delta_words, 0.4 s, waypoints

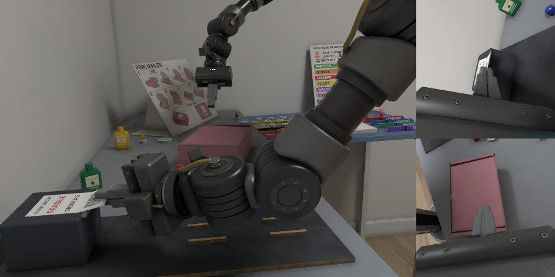R 2 159 1059, -13 77 -63, -98 0 20, 0. L -171 215 514, -88 18 43, 21 98 2, 0. Base. Camera 305, -1 25 97, 100 5 0

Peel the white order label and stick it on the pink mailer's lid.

R right 0 tipaway 0 open 1 L left 7 up 31 tipaway 0 close 1 B500500500
